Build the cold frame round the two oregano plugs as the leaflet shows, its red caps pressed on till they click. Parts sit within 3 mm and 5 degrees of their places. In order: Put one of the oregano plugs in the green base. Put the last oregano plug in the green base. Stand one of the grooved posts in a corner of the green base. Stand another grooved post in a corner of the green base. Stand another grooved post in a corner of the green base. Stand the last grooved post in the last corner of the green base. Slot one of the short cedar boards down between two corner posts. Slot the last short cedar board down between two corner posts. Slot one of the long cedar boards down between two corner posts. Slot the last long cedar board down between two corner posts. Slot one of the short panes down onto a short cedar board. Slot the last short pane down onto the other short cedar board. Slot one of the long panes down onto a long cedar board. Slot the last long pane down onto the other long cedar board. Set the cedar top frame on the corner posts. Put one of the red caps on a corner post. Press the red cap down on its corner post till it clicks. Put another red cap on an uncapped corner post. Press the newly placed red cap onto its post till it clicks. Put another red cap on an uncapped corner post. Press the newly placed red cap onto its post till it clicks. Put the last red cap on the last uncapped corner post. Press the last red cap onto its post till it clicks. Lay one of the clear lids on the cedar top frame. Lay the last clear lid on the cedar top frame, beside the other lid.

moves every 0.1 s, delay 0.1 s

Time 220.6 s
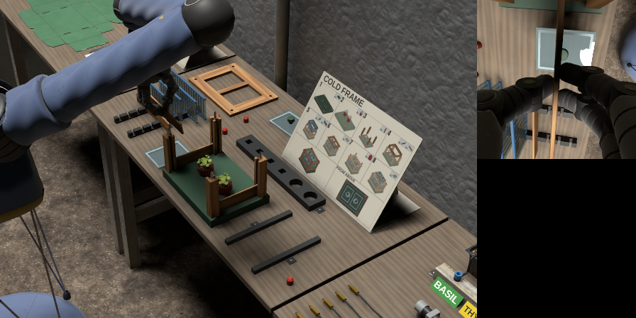C538 R448816723512599508417515445001t500488676i515511678m485511678e487696626

R524475446496501504500e495502430
R524477445496500504500e492505432
R525481444496500504500e491509434
R525486445496500503500e489510438
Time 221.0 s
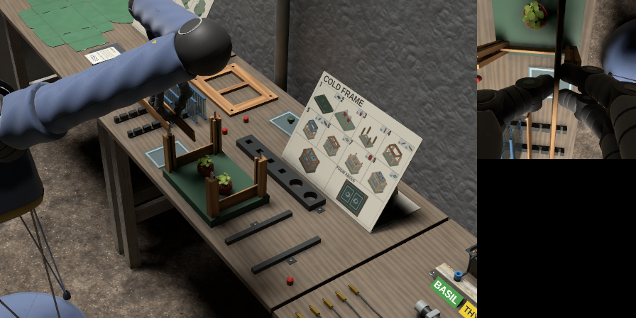C538 R459806699505600504417507445001t500488676i515511678m485511678e485697594

R522498451497500503500e483500449
R517509461497500502500e481490463
R509514477e490494482
R502515491498500500500e500504495
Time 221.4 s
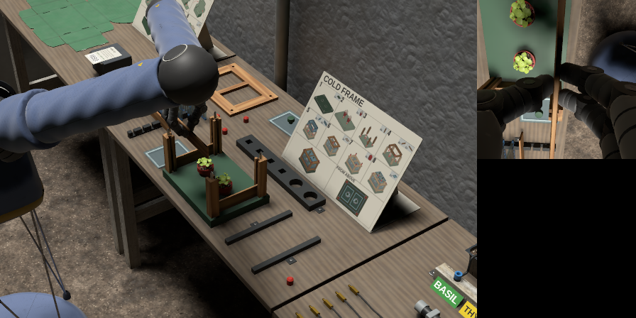C538 R469805677500600501417501445001t500488676i515511678m485511678e478696572

R500510498e503506500
hold
hold
hold
